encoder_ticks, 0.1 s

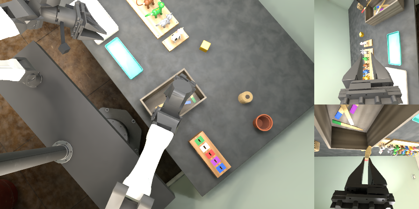R joints 22 3 120 8 90 13, 455 -127 948, 70 28 -65, -23 96 17, 11. L joints 2 -23 130 26 58 90, 365 162 1054, 60 -55 -58, -68 3 -73, 24. Camera 277 -196 1814, 8 8 -99, 73 -68 1
2303,2086,3410,2134,3076,2201,11,2069,1782,3533,2346,2708,3069,24

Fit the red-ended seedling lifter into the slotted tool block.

2284,2023,3436,2153,3074,2333,9,2150,1877,3439,2344,2681,2995,24
